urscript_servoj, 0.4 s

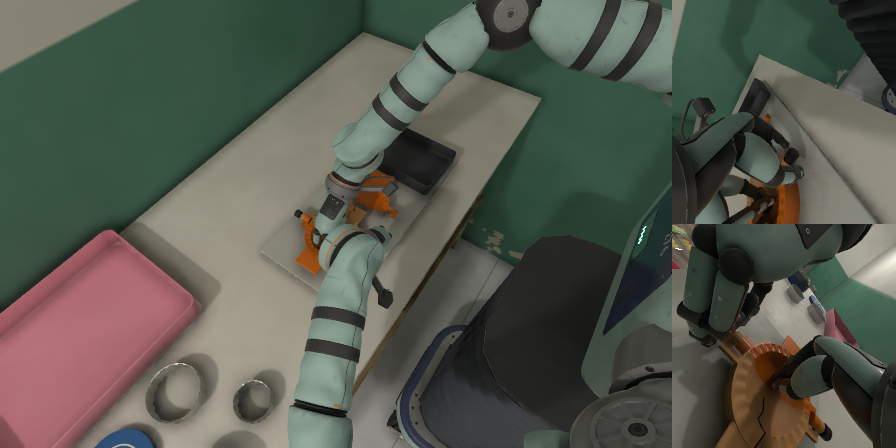R joints 112 13 -137 72 -139 -25 -104, 502 68 28, 6 2 -100, 0 100 2, 0, tips 11 35 104, 18 38 104, 3 41 104. L joints 44 44 -49 115 81 -71 -10, 416 57 42, 22 0 -97, 0 100 0, 17, tips 13 -18 104, 13 -61 105, 5 -36 63. Torso joints 228. Base. Camera 251 357 678, 34 -42 -84, -81 -59 -3
servoj([1.9470, 0.2319, -2.3952, 1.2648, -2.4182, -0.4282, -1.8203]) # right
rq_move(255) # right
set_thumb([0.011, 0.035, 0.104]) # right
set_index([0.018, 0.038, 0.104]) # right
set_middle([0.003, 0.041, 0.104]) # right
servoj([0.7686, 0.7657, -0.8591, 2.0053, 1.4111, -1.2306, -0.1745]) # left
rq_move(200) # left
set_thumb([0.013, -0.018, 0.104]) # left
set_index([0.013, -0.061, 0.105]) # left
set_middle([0.005, -0.036, 0.063]) # left
set_torso([0.228])
set_base([0.000, 0.000, 0.0000])

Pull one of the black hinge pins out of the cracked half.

servoj([1.9137, 0.2196, -2.3959, 1.2342, -2.4219, -0.4321, -1.8294]) # right
set_thumb([0.014, 0.047, 0.100]) # right
set_index([0.017, 0.035, 0.102]) # right
set_middle([0.003, 0.040, 0.104]) # right
servoj([0.7716, 0.7664, -0.8575, 2.0007, 1.4174, -1.2301, -0.1786]) # left
rq_move(226) # left
set_thumb([0.013, -0.024, 0.104]) # left
set_index([0.013, -0.054, 0.105]) # left
set_middle([0.005, -0.037, 0.063]) # left
set_torso([0.227])
set_base([0.000, 0.000, 0.0001])
